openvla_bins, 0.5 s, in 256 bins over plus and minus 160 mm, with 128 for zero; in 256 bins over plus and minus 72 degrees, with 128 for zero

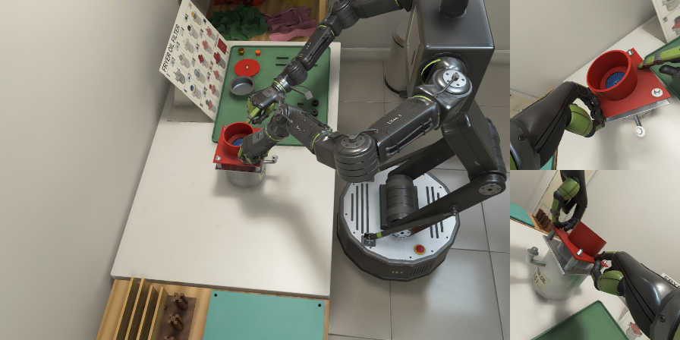R -1 -154 1588, -38 78 50, -70 11 -71, 0, tips 33 78 94, 29 110 121, 6 40 64, -10 38 58, -22 38 55. L 7 -37 1447, 9 57 82, 100 -7 -6, 23, tips 22 -32 123, 24 -71 125, 5 -69 124, -10 -40 61, -22 -40 55. Base. Camera 2087, -9 -57 -82

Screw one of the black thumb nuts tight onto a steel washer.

128 128 128 128 128 128 0 128 128 128 128 128 128 128 128 128 128 128 128 128 128 128 129 127 129 119 78 55 52 128 128 128 128 128 128 128 130 128 128 128 128 128 128 128 128 128 128
